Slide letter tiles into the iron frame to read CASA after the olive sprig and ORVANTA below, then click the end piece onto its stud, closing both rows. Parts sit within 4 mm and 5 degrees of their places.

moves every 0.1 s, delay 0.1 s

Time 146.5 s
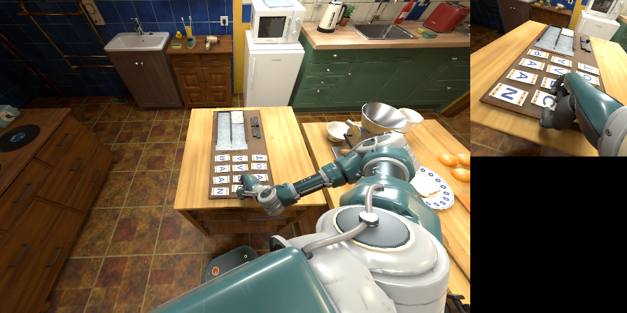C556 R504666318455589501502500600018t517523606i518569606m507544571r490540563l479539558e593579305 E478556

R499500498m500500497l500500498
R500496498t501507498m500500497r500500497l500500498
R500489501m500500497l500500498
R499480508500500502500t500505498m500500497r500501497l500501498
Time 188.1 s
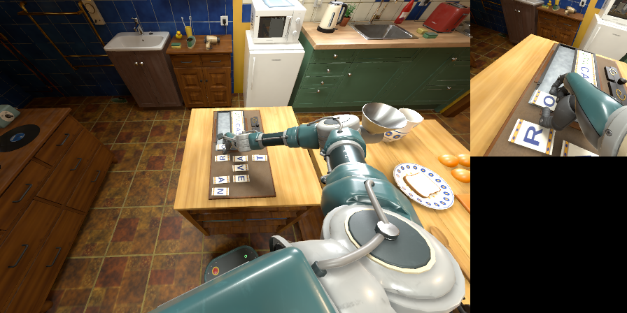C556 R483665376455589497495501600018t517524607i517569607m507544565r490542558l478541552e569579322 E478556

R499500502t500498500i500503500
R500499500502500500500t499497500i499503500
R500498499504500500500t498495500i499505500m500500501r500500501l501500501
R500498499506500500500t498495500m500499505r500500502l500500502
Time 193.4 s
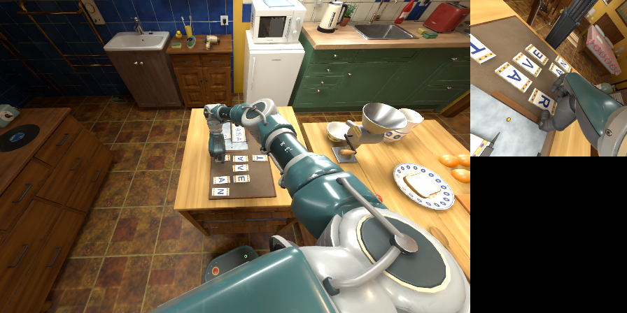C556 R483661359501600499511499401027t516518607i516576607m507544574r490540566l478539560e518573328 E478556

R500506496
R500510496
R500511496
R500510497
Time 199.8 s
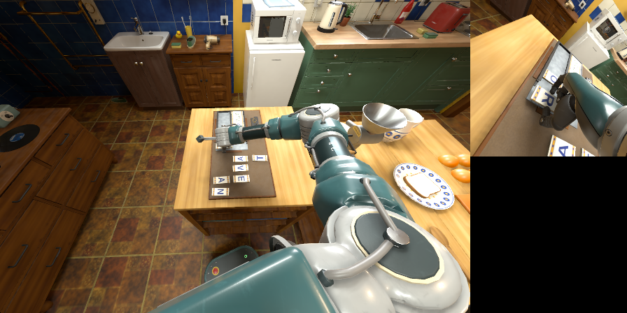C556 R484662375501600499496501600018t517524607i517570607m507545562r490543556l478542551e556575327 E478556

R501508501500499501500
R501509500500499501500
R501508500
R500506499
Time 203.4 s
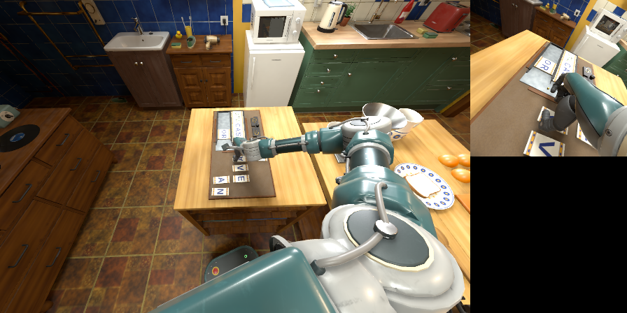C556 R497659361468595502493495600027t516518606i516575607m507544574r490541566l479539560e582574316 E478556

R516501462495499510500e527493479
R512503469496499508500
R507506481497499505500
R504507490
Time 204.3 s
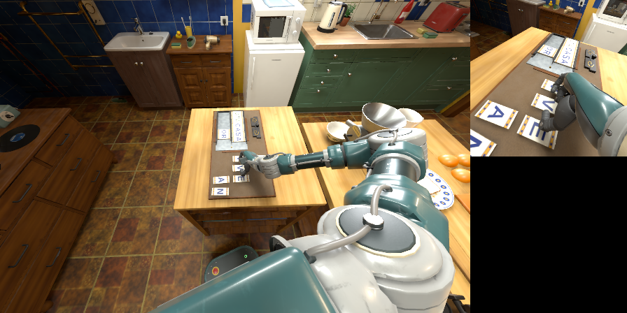C556 R504662345455589495492501600027t516518606i516575607m507544574r490541566l479539560e595574305 E478556

R499510499
R499512499
R500510499
R500506499500500499500
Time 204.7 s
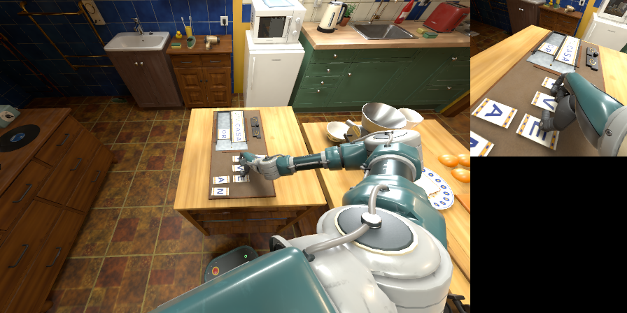C556 R504665345455589495492501600027t516518606i516575607m507544574r490541566l479539560e594576305 E478556

Ri500500501
Ri500501501
hold
Rt500502500i500498501
Rt500505500i500496501
Ri500496501
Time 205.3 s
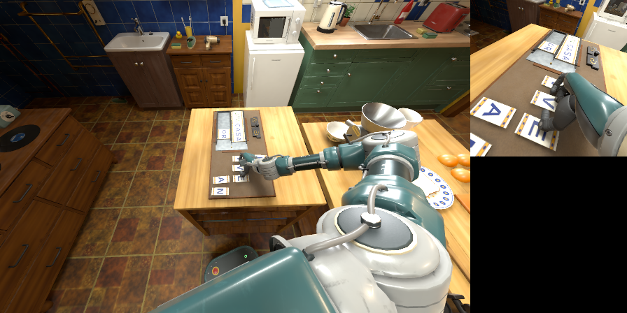C556 R504666345455589495492501600026t517518606i517575607m507544574r490541566l479539560e593576306 E478556

Ri500495500
Rt499503500i500495500
Ri500495500
Rt499498500i501495500
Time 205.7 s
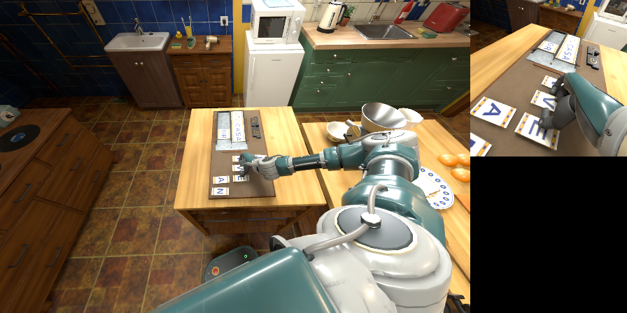C556 R504666345455589495492501600021t518521606i517570608m507544574r490541566l479539560e593576306 E478556

Ri501495500
Rt499499500i500499500
Rt499504500i500499499l500500499
Rt499507499i500497498m500500497r500500497l500500498
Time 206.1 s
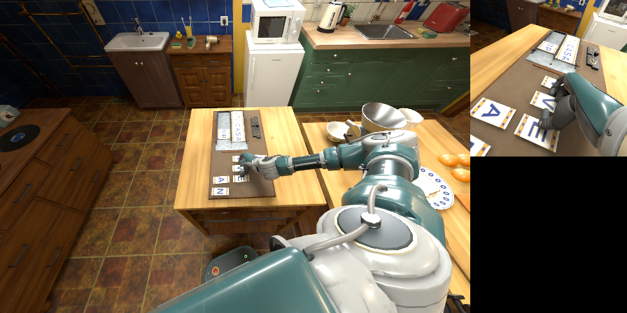C556 R504666345455589495492501600020t518520606i518566608m507544574r490541566l479539560e593576306 E478556

Rt500507499i501495498l501500497
Rt499506498i501493497m500500497
R500500499t499506498i501492497m500500497r500500497l501501497
R499495499
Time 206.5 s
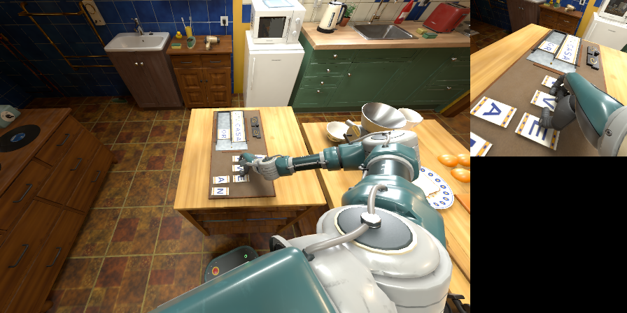C556 R504666345455589495491501600018t518523607i518568608m507544571r490540563l479539557e593576306 E478556

R499487500500500501500m500500497r500500497l500500498
R496480503500500502500t500504498i501493498m500500497r500500497l500500498
R489483514500501505500t500502498i501495498m500500497l500500498
R480489527499501508500m500500497r499501498
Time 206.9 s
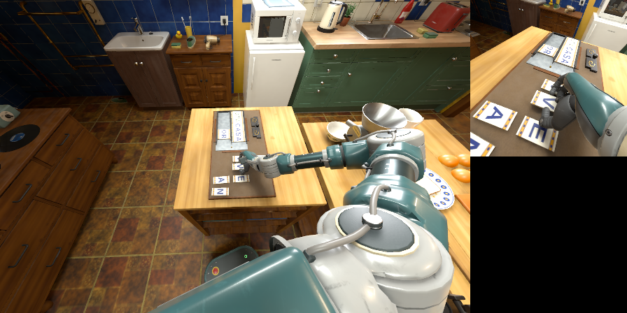C556 R504662346454589495492501600018t517523607i517568608m507544567r491540560l479540554e595574305 E478556

R475495535499501508500i501495498m500500499l500501499e481505516
R473498537500501506500r499502500e476504520
R473500536501501500500t499503499i501494498r500501499
R475501534501501495500t499504498i501493497m500501499r500501499l500501499
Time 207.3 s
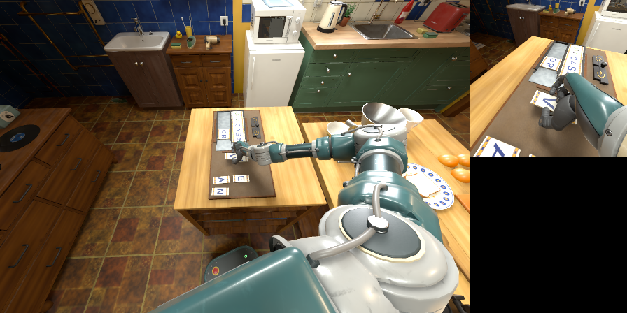C556 R493659360445583495493502600018t518523607i517568608m507544565r490541558l478541553e587576311 E478556

R478501530501502493500t499505498i501492497r500501498
R483502524501502492500m500501498
R488503514501501494500t500506497i502491496l500500499
R494504507
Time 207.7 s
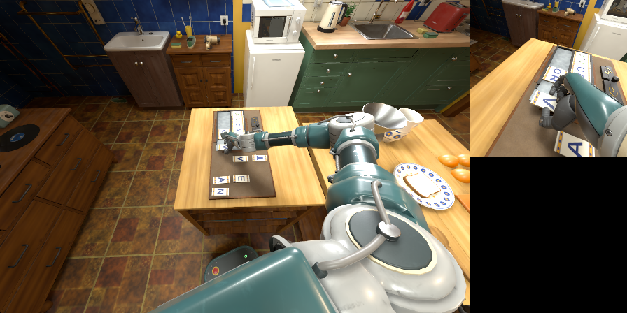C556 R484660373452588496495501600019t517523607i517568608m507545564r490543557l478542552e574575320 E478556

R498503502500500499500t499505497i501492497
R499500499500500499500t499503498i500495498
Rt499502498m500499501r500500501l501500501
Rm500499502
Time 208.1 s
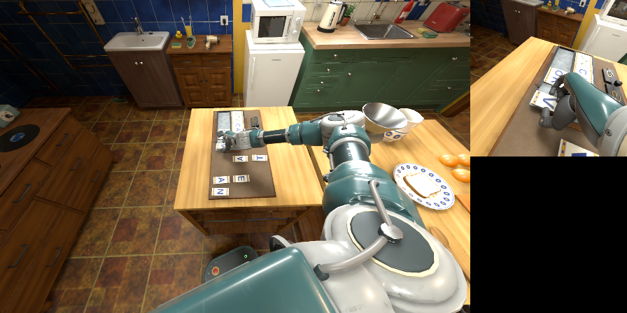C556 R483662375455589497495501600019t517523607i517568608m507545563r490543556l478542551e570576322 E478556

R499500499r500499502l501499502
R499504500m500500502
R499508501501499500500
R500510501
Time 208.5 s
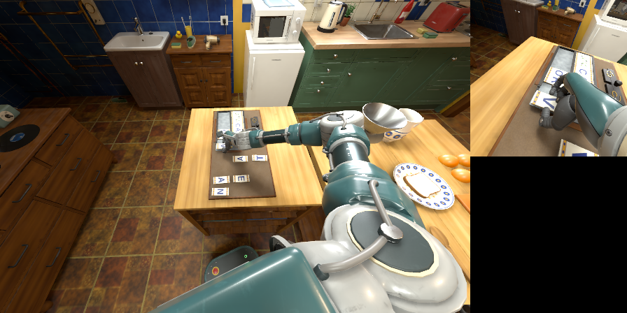C556 R483662376455589497495501600018t517523607i517568608m507544565r490542558l479541553e570576322 E478556

R500509499
Re497501501
R499503498
Rt499503499i501493498m500500499
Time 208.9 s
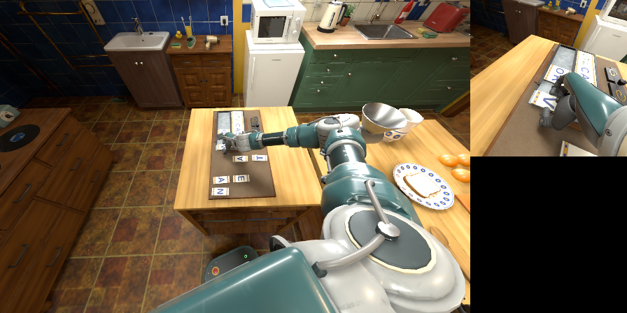C556 R483665376455589497494500600018t517523606i517568608m507544566r490542558l479541553e569578322 E478556

Rt499504499r500501499l500501499
Rt500503499i501495499
R500502499t500501500i500498500r500500499l500500499
R499502500t500499500i500501500m500500501r500499501l500499501
R499502501t500498500i500502500
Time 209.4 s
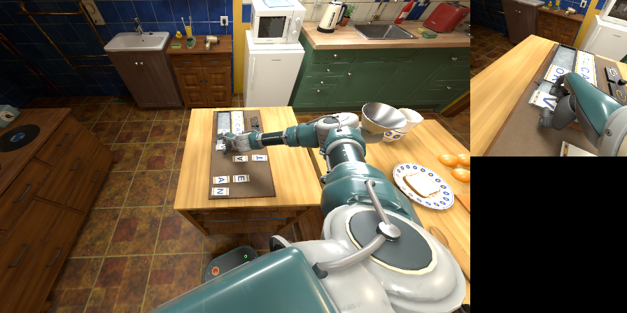C556 R483665377455589497494500600018t518523607i517568608m507544565r490542558l478541552e568578322 E478556

R499501502t499498500i499503500
R500499502502500500500t499497500i499503500
R500498500504500500500t498495500i499506500m500500501r500500501l501500501
R500498499505501500500t498495500m500499504r500500502l500500502
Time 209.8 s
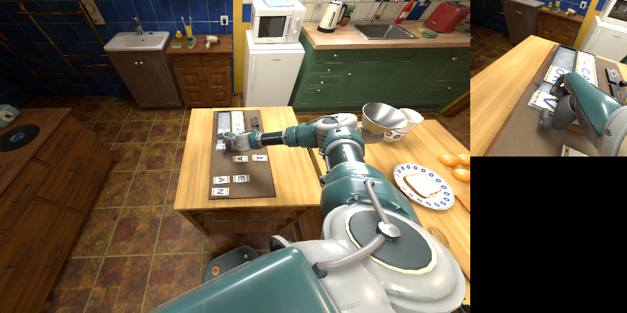C556 R482666378455589498494499600022t517520607i517571608m507544566r490541559l478540553e568578322 E478556

R500498499506501501500m500500506l500500503
R500498499507500501500t499498500m500500506r500500502l500500503
R500499500507500500500r500500502l500500503
R499499504507500500500m499500503r500500502
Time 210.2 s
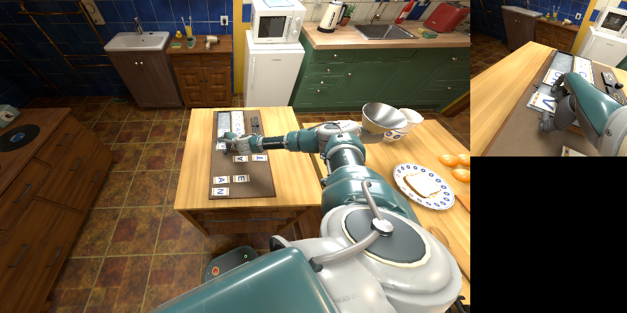C556 R483665378454589507495490599029t516516607i516576608m507544572r490541561l478540556e570582320 E478556

R499500510506500500500t499500499r500500502
R498500518r500500502l501500501
R499501526r500500502
R498501530t499501499e483498509
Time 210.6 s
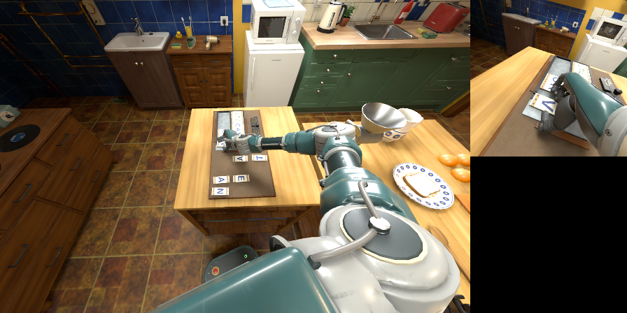C556 R482665385454588512495484599029t516516607i516576608m506544574r490541564l478540558e568584320 E478556

R498501528r500499501l500499501e482497509
R499501522r500499501e485499506
R500500514e491500503
R500497505t498501499e498499501
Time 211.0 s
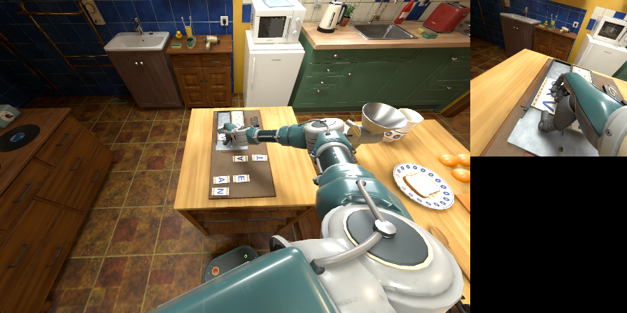C556 R482665395454588512495484599029t517516607i516576608m506544574r490541565l478539559e562583323 E478556

R500492497r500500501e504497500
R500486486500500502500e513494498
R499483475499499503500t501500500e519494495
R500488463498498505500t501500500e524497491
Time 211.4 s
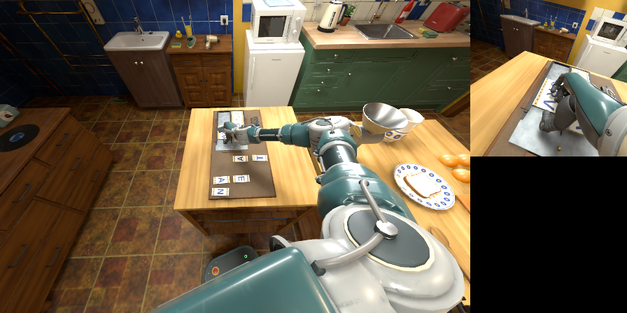C556 R482661392453587511495484599027t515518606i516576608m506544574r490540566l478539559e564581322 E478556

R499494455497498506500
R499499451496498506500
R499499451496498506500
R499500451496498504500
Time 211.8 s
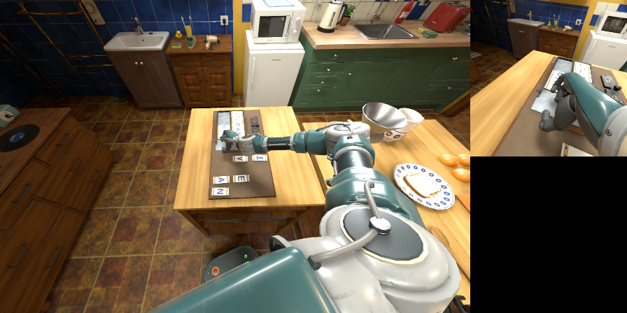C556 R482658373445584506494489599027t516518606i516576608m506544574r490540566l478539559e575581317 E478556

R499500450496498501500e515499490
R499501450496499499500
R499501451496499497500
R499502451496499494500
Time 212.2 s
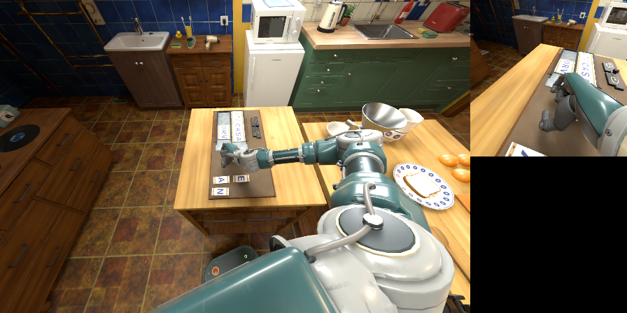C556 R482658352445583500492494600027t516518606i516576608m506544574r490540566l478539559e582582312 E478556

R499502452497499493500e501501499
R498504458497499493500
R498504467498498495500
R499506478498499497500
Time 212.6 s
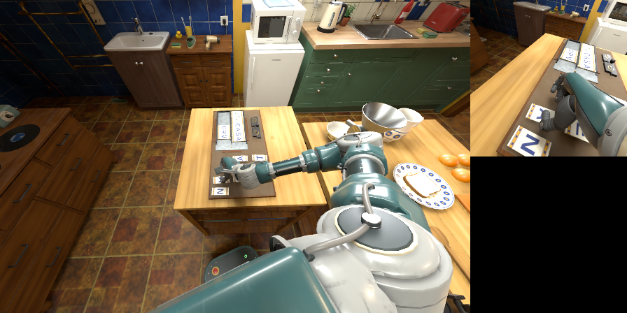C556 R482659333453588496491499600027t516518606i516576608m506544574r490540566l478539559e583584311 E478556

R500506488499500498500
R500504495
R499502498
hold
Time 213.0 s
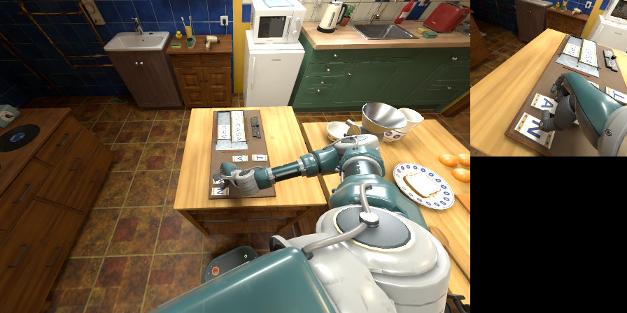C556 R482662329455589495490501600027t516518606i516576608m506544574r490540566l478539559e582586311 E478556

hold
R500504499
R500509499
R499512499
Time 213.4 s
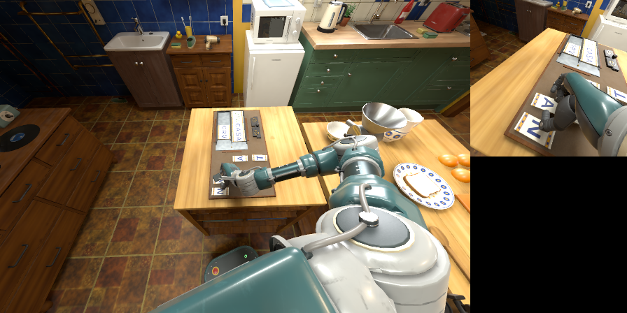C556 R482663329455589495490501599027t516518606i516576608m506544574r490540566l478539559e582586310 E478556

R499510499
R500506499
hold
hold
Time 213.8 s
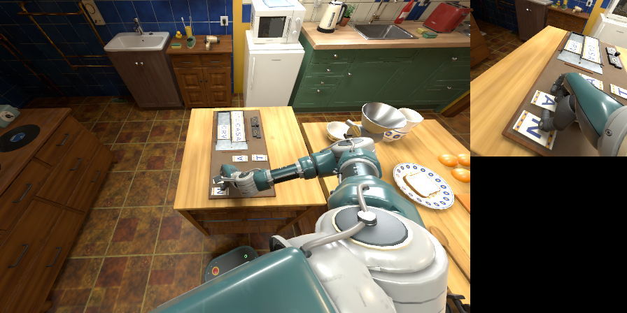C556 R482666329455589494490501599027t517518606i516576608m506544574r490540566l478539559e581588310 E478556

hold
Rt500505500i501495500
hold
R499503499i501495500
R499503499501500500500i500495500
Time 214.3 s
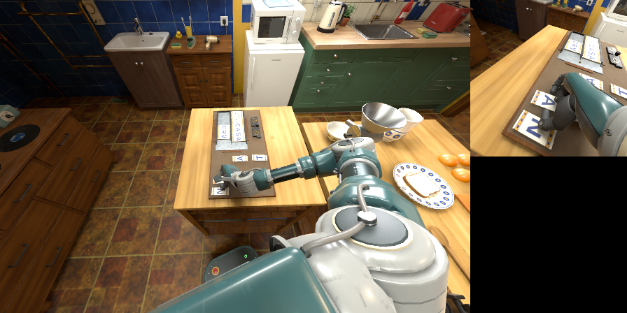C556 R482666329455589494490502599024t518519606i517572608m506544574r490540566l478539559e581588310 E478556

Ri500495500
Rt499501500i501495500
Rt498500500i500498499
Rt499503500i501496499m500500499r500500499l501500499
